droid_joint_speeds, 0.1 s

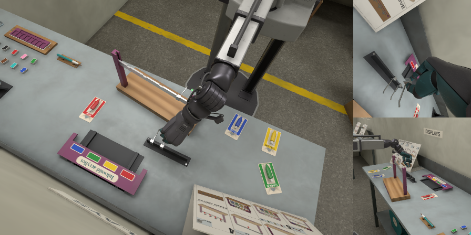R joints -3 86 170 -29 -56 -1, 788 -49 136, -9 -49 -86, 99 4 -12, 0, tips 15 40 122, 16 62 122, 7 34 78, -8 28 68, -16 30 58. Torso joints 699. Base. Camera 1036 84 820, -42 -19 -89, -49 87 5

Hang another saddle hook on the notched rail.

[0.17, 0.28, -0.073, 0.09, -0.16, -0.18, 1.00, 0.000, 0.000, 0.000, 0.000, 0.000, 0.000, 0.004, -0.003, -0.017, 0.000, 0.000, 0.000, 0.000, 0.000, 0.000, 0.000, 0.000, 0.000, 0.00]
